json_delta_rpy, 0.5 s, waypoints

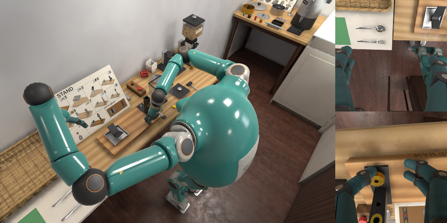R 333 48 60, 18 1 -98, 0 100 1, 47, tips 0 -34 146, 12 30 146, -12 30 147. L 332 494 380, 0 -1 -100, 0 -100 1, 126, tips 0 75 145, 12 -74 147, -12 -74 147. Base. Camera -196 552 1059, 40 -48 -79, -73 -68 4

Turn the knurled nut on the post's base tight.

{"right": {"position": {"x": 13.5, "y": 22.3, "z": 0.6}, "rotation": {"roll": 0.1, "pitch": -0.1, "yaw": 0.1}, "grip": 0.31, "thumb": {"thumb_x": 0.0, "thumb_y": 7.1, "thumb_z": -0.9}, "index": {"index_x": 0.0, "index_y": 0.1, "index_z": -0.1}, "middle": {"middle_x": 0.0, "middle_y": 0.1, "middle_z": -0.1}}, "left": {"position": {"x": 0.3, "y": 0.4, "z": -0.2}}, "base": {"forward": 0.1, "left": 0.1, "turn_left": 0.0}}
